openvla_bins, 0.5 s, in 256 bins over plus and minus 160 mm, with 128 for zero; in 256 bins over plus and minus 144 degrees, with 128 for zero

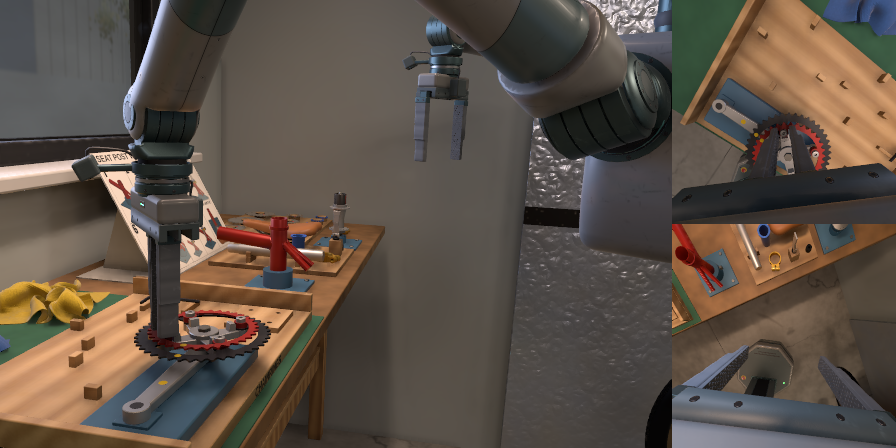R 222 -149 1244, -4 98 18, 68 -11 73, 128. L -215 124 723, -4 98 18, -53 -18 83, 20. Camera 1158, 4 -98 -18

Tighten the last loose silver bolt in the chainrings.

128 128 128 128 128 128 255 128 129 128 128 128 128 1
